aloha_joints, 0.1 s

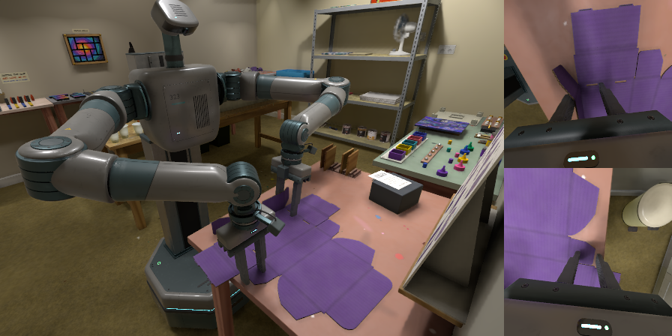R joints 88 33 -98 90 -90 77 -120, 656 -167 14, 1 8 -100, -5 -100 -8, 40. L joints 89 32 -101 114 -96 73 -9, 534 88 15, 2 -12 -99, 100 -1 3, 54. Torso joints 610. Base. Camera 999 -450 524, -68 58 -45, 66 75 -3
[1.557, 0.563, -1.762, 1.985, -1.670, 1.276, -0.152, 0.42, 1.528, 0.580, -1.702, 1.569, -1.569, 1.350, -2.101, 0.31, 0.610, 0.000, 0.000, 0.000]

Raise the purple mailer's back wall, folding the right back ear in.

[1.525, 0.558, -1.771, 1.942, -1.649, 1.259, -0.197, 0.43, 1.526, 0.572, -1.702, 1.554, -1.566, 1.351, -2.108, 0.31, 0.609, 0.000, 0.000, 0.000]
